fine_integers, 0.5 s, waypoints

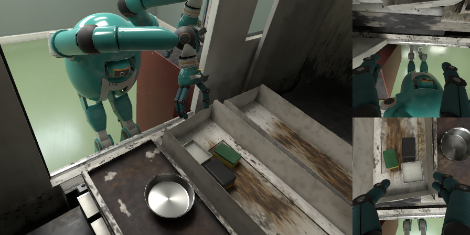R 682 -5 1088, 44 0 -90, -1 -100 0, 90, tips 0 -54 146, 12 53 146, -12 53 147. L 454 115 1181, -11 0 -99, 0 -100 0, 126, tips 0 75 145, 12 -74 147, -12 -74 147. Camera 1091 -496 1567, -54 54 -64, 63 77 12
68239,-514,108792,-30589,122,-7015,9016,0,-5408,14569,1151,5299,14640,-1152,5336,14665,45411,11506,118096,-31347,4,1737,12610,0,7515,14544,1151,-7409,14653,-1152,-7409,14653

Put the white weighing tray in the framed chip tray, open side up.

67875,-1564,109401,-30600,367,-7095,9052,0,-5433,14566,1152,5251,14698,-1151,5332,14673,45412,11519,118097,-31345,5,1705,12610,0,7516,14543,1152,-7410,14652,-1151,-7410,14652
